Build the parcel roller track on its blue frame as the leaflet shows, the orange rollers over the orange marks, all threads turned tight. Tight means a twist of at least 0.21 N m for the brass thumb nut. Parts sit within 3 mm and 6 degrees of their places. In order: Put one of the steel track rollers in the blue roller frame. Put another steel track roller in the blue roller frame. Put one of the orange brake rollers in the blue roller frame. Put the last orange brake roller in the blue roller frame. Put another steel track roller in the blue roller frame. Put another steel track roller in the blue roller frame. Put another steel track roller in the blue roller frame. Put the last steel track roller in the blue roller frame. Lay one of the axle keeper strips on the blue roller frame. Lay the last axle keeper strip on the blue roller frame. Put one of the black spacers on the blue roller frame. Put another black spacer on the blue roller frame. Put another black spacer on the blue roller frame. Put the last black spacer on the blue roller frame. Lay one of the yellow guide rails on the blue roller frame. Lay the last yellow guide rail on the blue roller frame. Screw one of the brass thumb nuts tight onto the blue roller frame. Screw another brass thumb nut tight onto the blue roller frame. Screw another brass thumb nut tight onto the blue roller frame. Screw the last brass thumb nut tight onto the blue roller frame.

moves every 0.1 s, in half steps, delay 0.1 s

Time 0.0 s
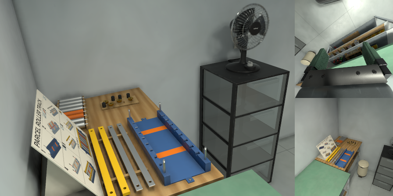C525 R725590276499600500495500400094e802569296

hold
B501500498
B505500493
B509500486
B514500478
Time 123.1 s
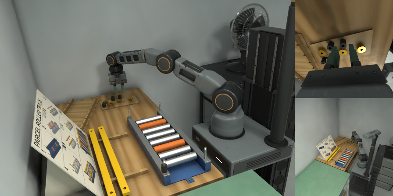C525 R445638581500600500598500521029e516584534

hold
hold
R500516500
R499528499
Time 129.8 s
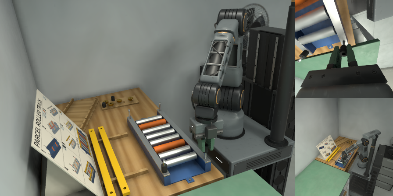C525 R537629425499600499597501523019e573537489

R500528500
R500530500
R500524500
R500516500
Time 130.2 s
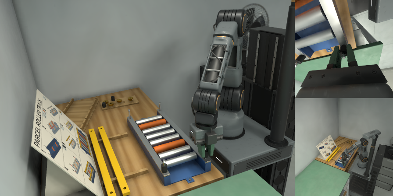C525 R537635425500600499597501523019e571538486

R500508500
hold
hold
R500502500501500499510
hold
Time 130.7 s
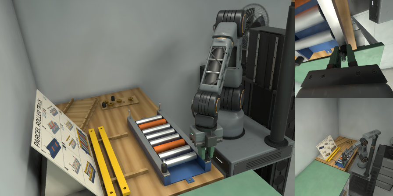C525 R537636425500600499597501523019e570538485

hold
hold
R499486501
R500462500
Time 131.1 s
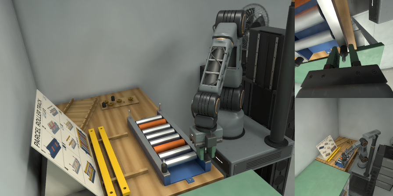C525 R537637425500600500597500523029e570538485

R493438510
R481424529
R462428556501498501500
R445448582
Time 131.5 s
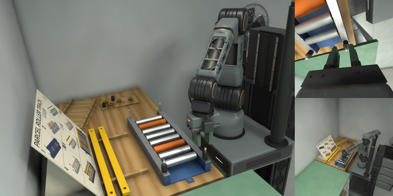C525 R534623429500600499597500523029e574537492

R435468600503498500500
R432478606506498500500
R430484607
R430490607504498502500
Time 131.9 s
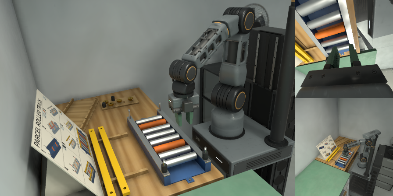C525 R520616450499600501597500524029e581538499

R429492608
R429494608504498502500
R429496608504498502500
R428498610504498502500
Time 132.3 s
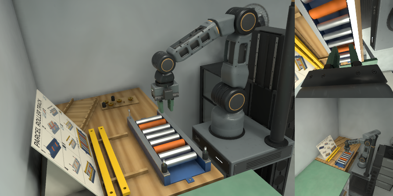C525 R505614473499600503597500526029e582538496

R428500610504498502500
R428500610504498502500
R429502608504498502500
R429504608504498502500
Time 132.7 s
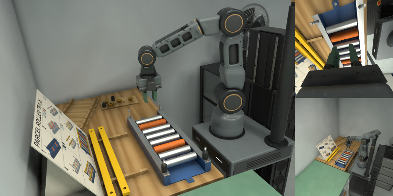C525 R489613497498600505596500527029e572537494

R428504610504498502500
R429506608504496502500
R429508608506496503500
R428510610
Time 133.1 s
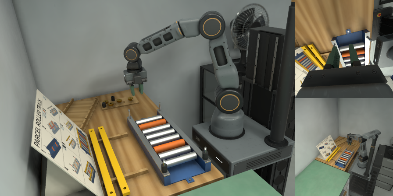C525 R474613520498600507596500529029e556540498

R428512610504498502500
R429516608504498502500
R428520607504498502500
R428526607504498502500
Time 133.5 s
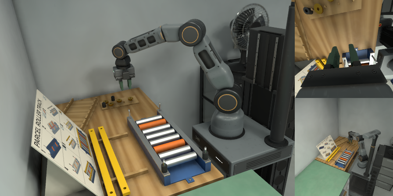C525 R459615543497600509595500530029e539547507

R429532606504498502500
R433538604504498502500
R438550594
R445560582504498502500
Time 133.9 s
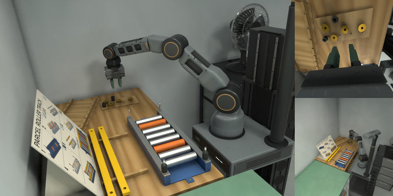C525 R444622566496599511595500531029e522564520

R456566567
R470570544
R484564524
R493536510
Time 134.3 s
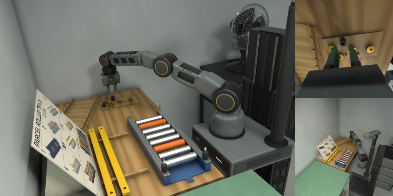C525 R436636578496599513595500532029e512586530

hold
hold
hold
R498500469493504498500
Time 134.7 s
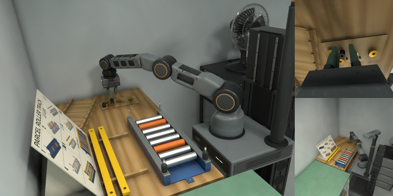C525 R435638579496599513595500532029e511590531

R496498443487506495500
R497496456490504495500
hold
hold
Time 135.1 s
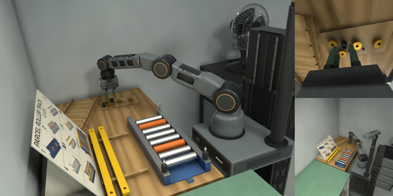C525 R435638571498600507596500529029e510588528

hold
R501514501
R501526501
R501528501
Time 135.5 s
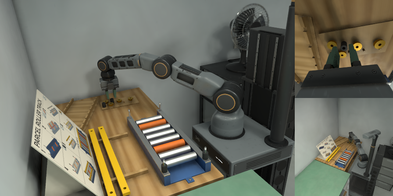C525 R435640571498600506596500529029e510588528

R500520500
R500510500
hold
hold
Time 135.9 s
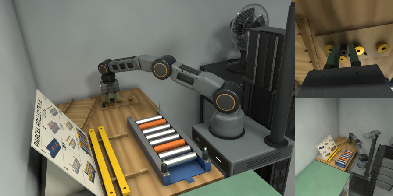C525 R435644571498600507596500529029e510588528

hold
R500500500500500500471
hold
hold
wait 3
